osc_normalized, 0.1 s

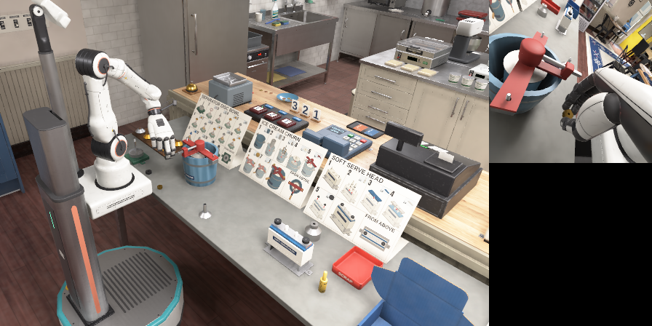R 338 -4 151, 1 1 -100, -27 -96 -1, 15, tips 22 49 175, 33 85 177, 8 86 177, -14 61 79, -31 59 72. Base. Camera -546 -1427 1133, 60 60 -53, 73 -69 4

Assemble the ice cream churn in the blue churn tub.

[0.078, 0.007, 0.136, 0.001, 0.005, 0.184, 1.00, 0.000, 0.000, 0.000, 0.000, 0.000, 0.000, 0.000, 0.000, 0.000, 0.000, 0.000, 0.000, 0.000, 0.000, 0.000, 0.000, 0.000, 0.000]
